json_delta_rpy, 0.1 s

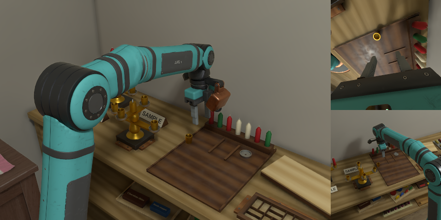R 744 134 124, -1 -11 -99, 100 -3 0, 53. Camera -80 -537 782, 60 62 -51, 71 -70 -2

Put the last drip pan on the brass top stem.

{"arm": {"position": {"x": 8.2, "y": -21.4, "z": -8.5}, "rotation": {"roll": -0.7, "pitch": 0.0, "yaw": 3.2}}}
